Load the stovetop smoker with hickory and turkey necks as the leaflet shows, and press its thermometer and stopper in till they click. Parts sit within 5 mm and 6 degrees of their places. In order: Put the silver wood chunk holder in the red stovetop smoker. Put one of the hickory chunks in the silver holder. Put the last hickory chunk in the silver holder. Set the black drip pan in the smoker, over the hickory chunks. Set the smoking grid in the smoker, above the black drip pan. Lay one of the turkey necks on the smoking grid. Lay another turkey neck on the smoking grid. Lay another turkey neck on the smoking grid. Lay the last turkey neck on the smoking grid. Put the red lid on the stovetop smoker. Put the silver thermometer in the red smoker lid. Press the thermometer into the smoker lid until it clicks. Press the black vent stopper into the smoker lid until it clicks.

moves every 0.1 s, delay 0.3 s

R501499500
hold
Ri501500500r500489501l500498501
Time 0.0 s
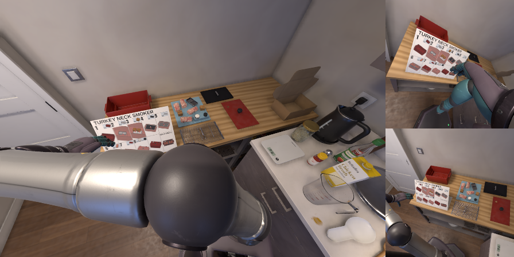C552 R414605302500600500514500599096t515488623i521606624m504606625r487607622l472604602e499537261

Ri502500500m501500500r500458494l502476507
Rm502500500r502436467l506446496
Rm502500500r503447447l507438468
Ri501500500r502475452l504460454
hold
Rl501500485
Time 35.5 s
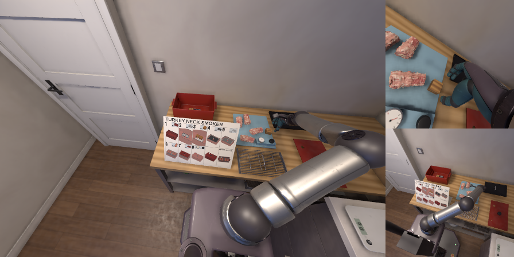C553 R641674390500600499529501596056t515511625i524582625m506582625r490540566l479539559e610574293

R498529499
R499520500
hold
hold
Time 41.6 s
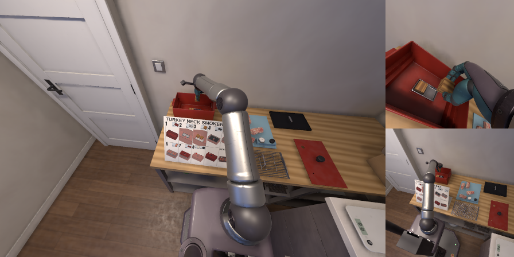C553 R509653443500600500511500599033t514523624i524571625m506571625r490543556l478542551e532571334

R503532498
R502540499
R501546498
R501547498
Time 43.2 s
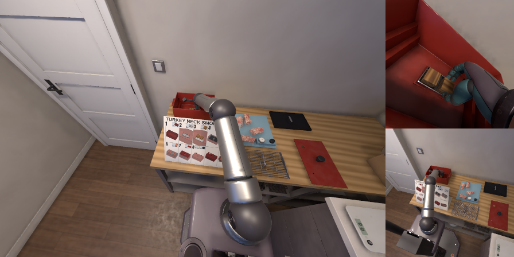C553 R510686443500600499512500599033t514523624i524571625m506571625r490543556l478542551e528588341

Rt499500500i500501500m499500500
Rt500498500i500502500m500503500
Rt500496500i500504500m500504500
Rt500494500i500507500m500507500r500499502l500499501
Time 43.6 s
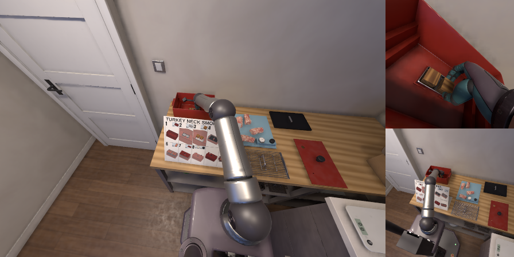C553 R510686443500600500512500599033t515522624i524570625m506570625r490543556l478542551e528589341

Ri500508500m500506500r500500504l501497503
Rt501497500i500504500r500499504l501498506
Rt501499500r501497504l501499504
R501493498t501507500i500489500m500490500r500498507l501499506
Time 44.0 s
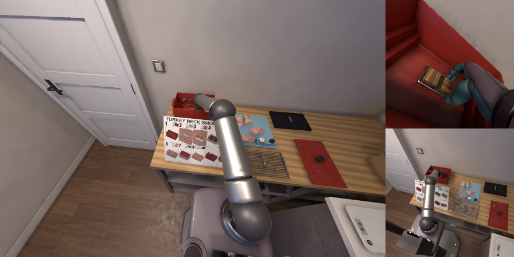C553 R510686443500600500512500599042t514518624i524575625m506575625r490543556l478542551e528589341

R503482498500501501500t500506500
R511468497501504501500i500496500m500495500
R523455495501508501500t500501500i500497500m500497500
R535447493501512501500t500506499i500498500m500498499r500500499l500500499
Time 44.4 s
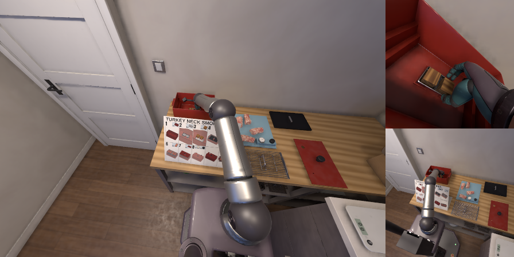C553 R510686443500600499512501599046t515516624i524577625m506577625r490540562l479539556e528588341

R545445491500516502500t501512497i499494499m500494498r500500497l500500498
R552446490500518502500t500502500i500499500m500499500r500499500l500501500
R555448489500520502500t500505500i500497500m500497500r500500499l500501500e519465483
R560456488501521502500t499495502i500502501m500503502r500500502l500500501e518470485
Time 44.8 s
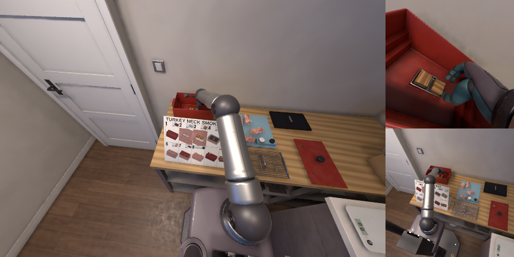C553 R515675442499600500518500598033t515521624i524569625m506569625r490540566l479539560e530580338

R564469487501523502500t500504500i500498500m500498500r500501500
R570486486501524502500t500498500i500502500m500502500r500500501
R572499486501525503500t500499500r500500501
R573508486501526502500
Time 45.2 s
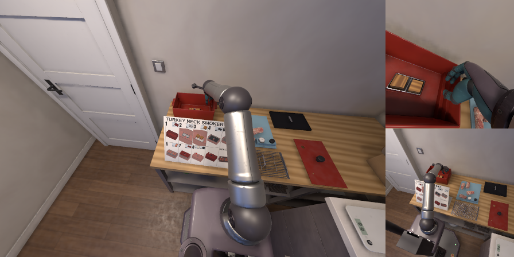C553 R530659439497600501537500593024t515528624i524566625m506567625r490540565l478539559e535568333

R573512486502526502500
R573515485502526502500
R573516485503526502500
R573516486503526501500
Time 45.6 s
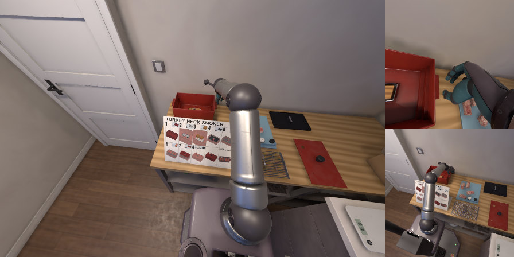C553 R551657436495600503559500580027t515526624i524568625m506568625r490540566l478539559e539565331

R573517486502526501500
R572516486502526501500
R572516485502525501500
R572516485503525501500e524523511
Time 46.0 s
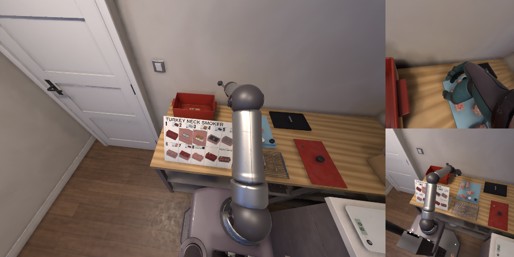C553 R573661432494600507579500561028t515526624i524568625m506568625r490540566l478539559e542567332

R572516485503525501500e526526511
R571517486503526500500e528530511
R572517485503526500500
R570517486503526500500
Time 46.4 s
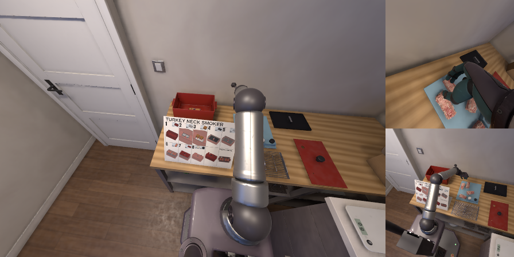C553 R595667428495599511593500538028t515526624i524568625m506568625r490540566l478539559e547573335

R568516486503525500500
R560514487503522500500
R549511489502518500500
R535507492502513500500
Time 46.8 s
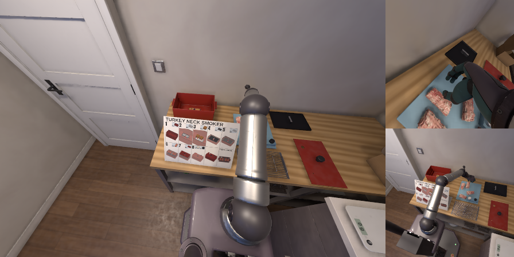C553 R616672424498599515599500512028t515526624i524568625m506568625r490540566l478539559e556582338

R520504495
hold
hold
hold
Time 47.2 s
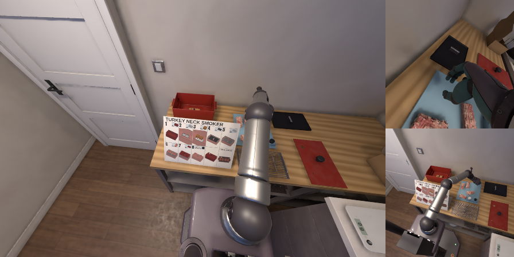C553 R633676421501598517600500491028t515526624i524568625m506568625r490540566l478539559e564592339

hold
hold
hold
R499499499
hold
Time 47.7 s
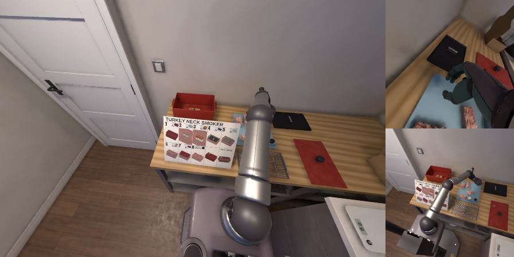C553 R635677420502598518599500488028t515526624i524568625m506568625r490540566l478539559e566594340

hold
B500497500
B500487500
B500473500
R503500498500500500500 B500459500
B500448501
B500441501
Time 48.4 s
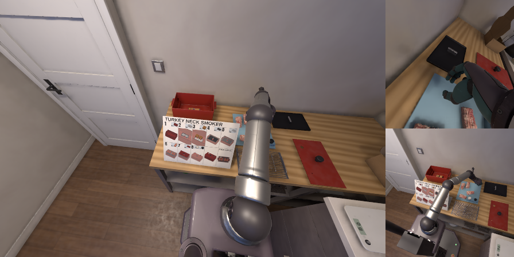C553 R636676420503598518599500488028t515526624i524568625m506568625r490540566l478539559e566594339

B501436501
B501435500
B501437500
B500443500
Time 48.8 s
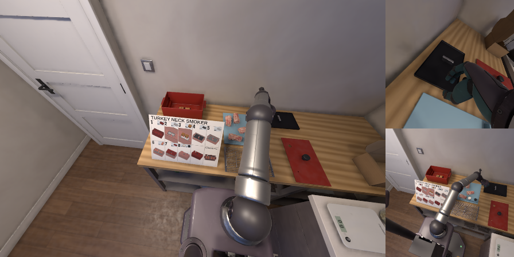C553 R636677420502598518599500488028t515526624i524568625m506568625r490540566l478539559e563594340

B500452501
B500463501
B500476500
hold
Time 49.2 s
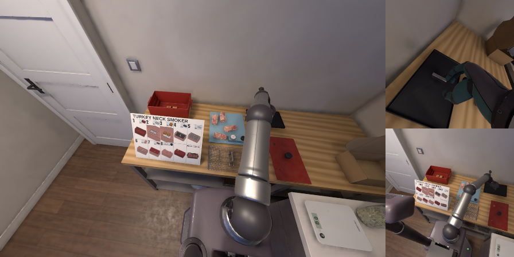C553 R635677420502598518599500488028t515526624i524568625m506568625r490540566l478539559e562594340

hold
hold
R499499499
hold
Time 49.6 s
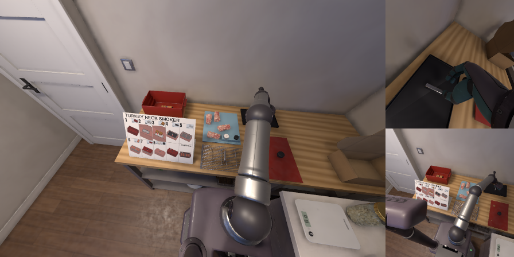C553 R634677421502598518599500488028t515526624i524568625m506568625r490540566l478539559e564594340

hold
hold
hold
R500505505500499500500
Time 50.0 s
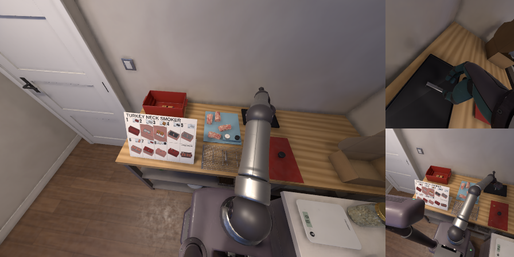C553 R635677420502598518599500488028t515526624i524568625m506568625r490540566l478539559e565594340

R500512510500498500500
R500522511
R500529507
R500532502
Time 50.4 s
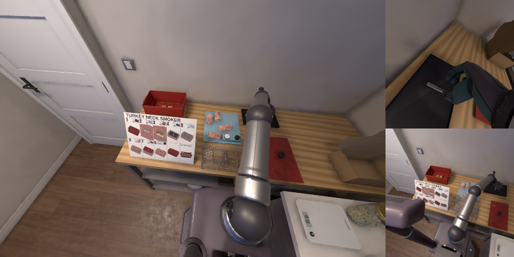C553 R635677421502598518599500488028t515526624i524568625m506568625r490540566l478539559e566594340

R500531499500500500500
R500522499
hold
hold
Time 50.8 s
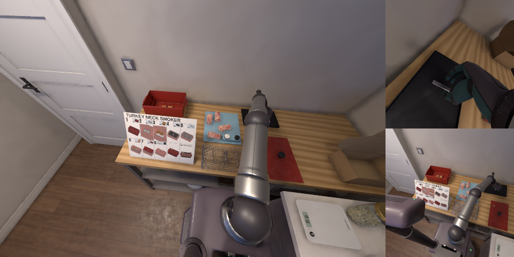C553 R635686424502598517599500489028t515526624i524568625m506568625r490540566l478539559e567603341

Rt500505500i500496500m500496500
hold
Ri500496500
Rt500504500i500496500m500496500
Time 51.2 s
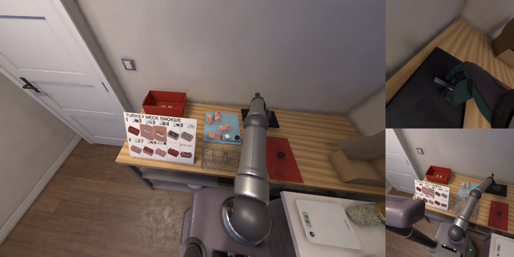C553 R635690424502598517599500489028t515526624i524568625m506568625r490540566l478539559e568608341

Rt500504500i500496500
Rt500504500i500496500m500496500
Rt500499500i500495500m500496500
Ri500495500m501496500
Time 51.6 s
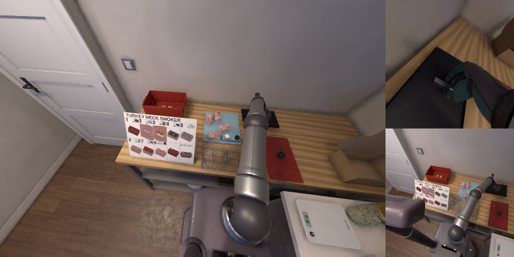C553 R635690424502598517599500489017t515531624i524563625m506563625r490540566l478539559e568608341

Ri500495500m501496500
Ri500495500m500496500
Ri500501500m500496501
Ri500501500m500496501
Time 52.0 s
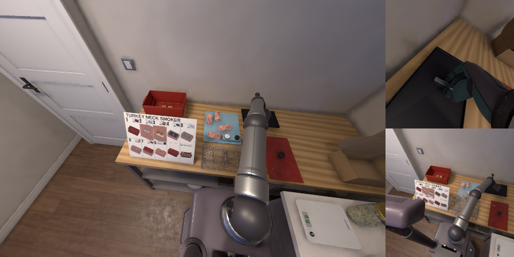C553 R635690424502598517599500489012t515531624i524558626m506559625r490540566l478539559e568608341

hold
Rt502521493i498488496m499491495r500500499l501500499
Rt505540481i496478491m498483488r500500497l501500497
Rt508550468i494473486m497476482
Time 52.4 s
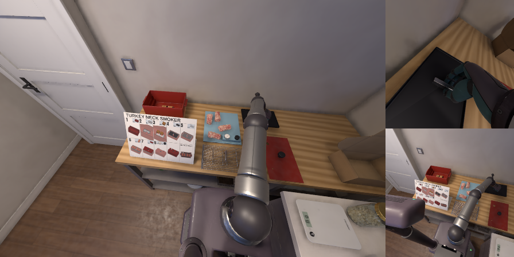C553 R635690424502598517599500489011t515530625i524557626m507555626r490540566l478539559e568608341

Rr500500497
Rt508548469i497473486r500500497l501501497
Ri495474486
Rr500500497
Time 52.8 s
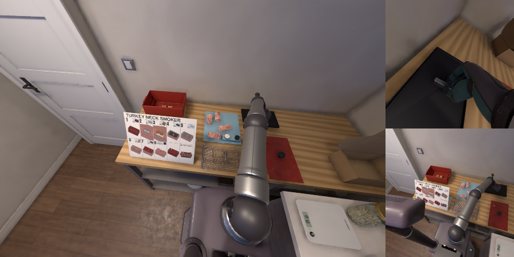C553 R635690424502598517599500489005t515534624i521554625m507554625r490540563l479539557e568608341

Rr500500497l500500498
hold
hold
Rr500501498l500501498
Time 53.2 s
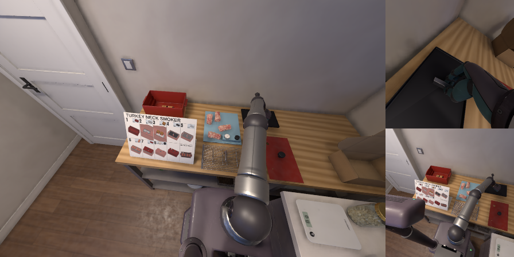C553 R635690424502598517599500489005t515534624i524554625m507554625r490540560l479540554e568608341

hold
R499498498
hold
Rr499501499l500501499
hold
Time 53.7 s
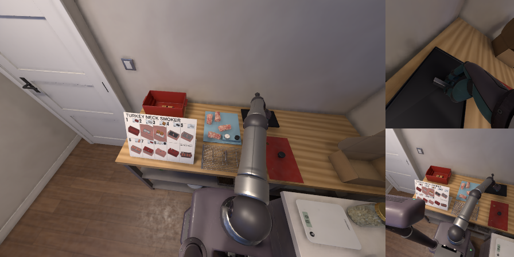C553 R635690424502598517599500489005t515534624i524554625m507554625r490541557l479541551e568608341

hold
R497487499r500502499
R493475499
R480461500499500500500
R465453501498501501500
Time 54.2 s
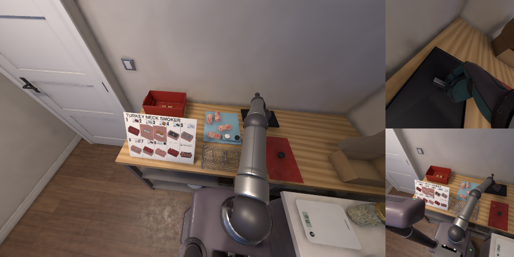C553 R635690424502598517599500489005t515534624i524554625m507554625r490542556l478542551e568608341

R451449503496501501500
R442450504496501501500
R438452504495501500500
R436454503496501500500
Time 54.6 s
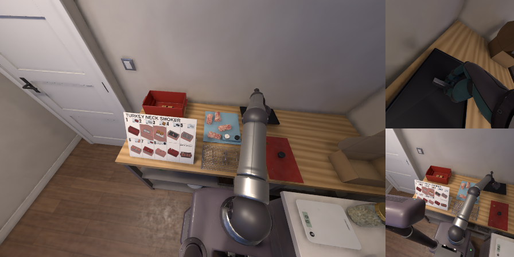C553 R629680424502599516599500489005t515534624i524554625m507554625r490543556l478542550e564600341

R436455503496501500500
R437455503496502501500
R439456503495502501500
R442459503
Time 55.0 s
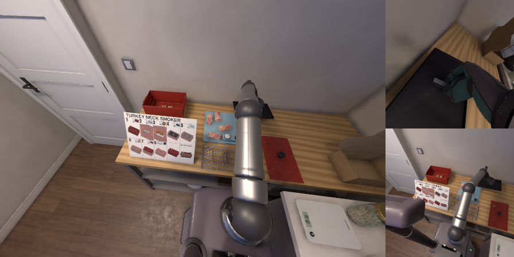C553 R611666426502599512599500488005t515534624i524554625m507554625r490543556l478542550e553589341

R451464503496501501500
R461472502
R476481501
hold
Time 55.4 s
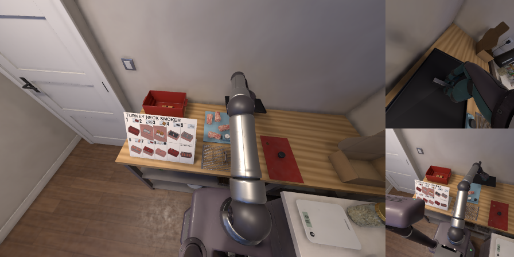C553 R592653427501600507599500486005t515534624i524554625m507554625r490543556l478542550e544583340

hold
R499497498500500500500
R500498498
hold
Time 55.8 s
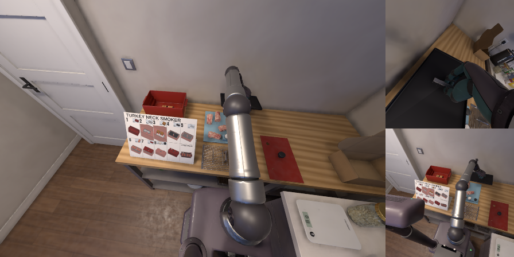C553 R584648428501600505599500486005t515534624i524554626m507554625r490543556l478542550e540582340

hold
hold
R502499498
hold
hold
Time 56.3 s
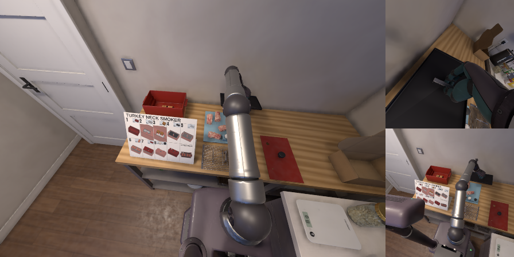C553 R584648428501600505599500486005t515534624i524554625m507554625r490543556l478542550e540582339

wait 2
B500502500
B500507500
B500515500
B500524500
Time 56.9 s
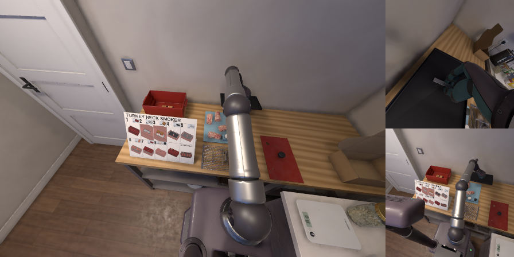C553 R584648428501600505599500486005t515534624i524554626m507554625r490543556l478542550e540582340

R498498499 B500532499
B500539499
B500545499
B499551500
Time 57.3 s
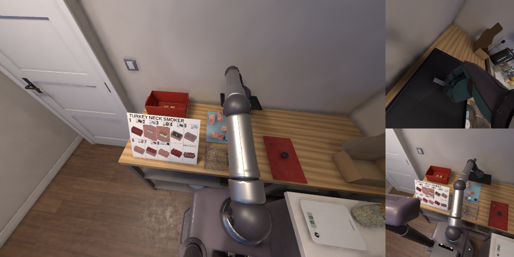C553 R584648428501600505599500486005t515534624i524554626m507554625r490543556l478542550e541582339

B499557500
B500562500
B500566499
B500569499
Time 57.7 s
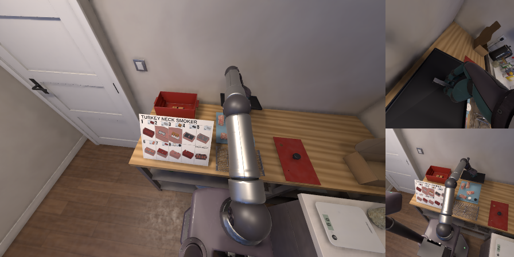C553 R584648428501600505599500486005t515534624i524554626m507554625r490543556l478542550e542582339

B499572499
B500573499
Rt507547471i493474485 B500574499
B500574499
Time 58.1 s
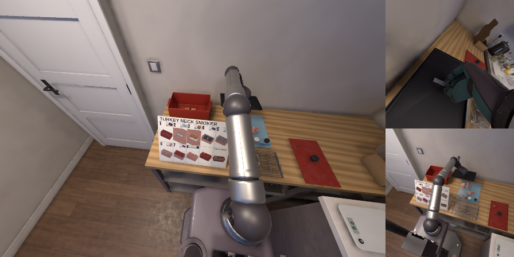C553 R584648428501600505599500486005t515534624i524554626m507554625r490543556l478542550e544582339

B499574499
B499571499
B500568500
B500565500
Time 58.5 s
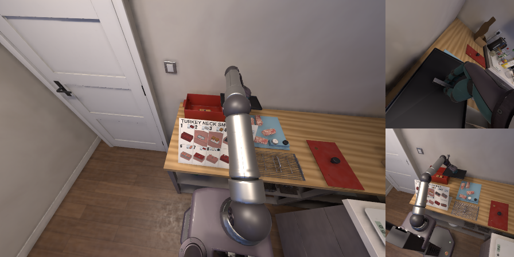C553 R584648428501600505599500486005t515534624i524554625m507554625r490543556l478542550e544582339

B500561499
B500555499
B500549500
B499543500
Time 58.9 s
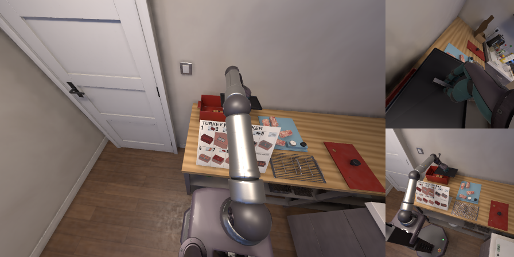C553 R584648428501600505599500486005t515534624i524554625m507554625r490543556l478542550e543582339

B499536499
B500528499
B500520500
B500513500
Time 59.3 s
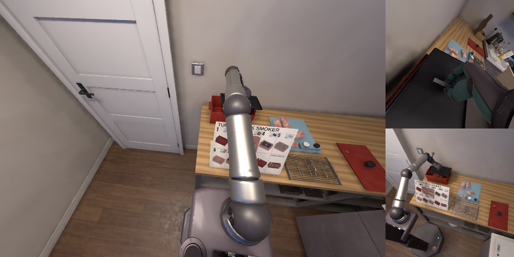C553 R585648428501600505599500486005t515534624i524554625m507554625r490543556l478542550e543582339

hold
hold
hold
hold
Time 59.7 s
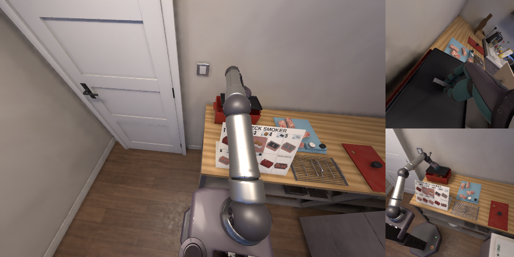C553 R585648428501600505599500486005t515534624i524554625m507554625r490543556l478542550e541582339

hold
hold
hold
hold
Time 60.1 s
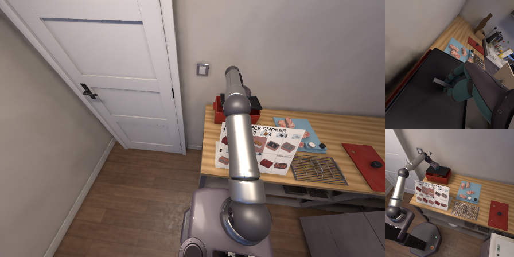C553 R584648428501600505599500486005t515534624i524554625m507554625r490543556l478542550e540582340

R499501498502500500500
R497504497503499499500
R496507496504499499500
R496510496504499499500
R498514496503499499500
R500517497
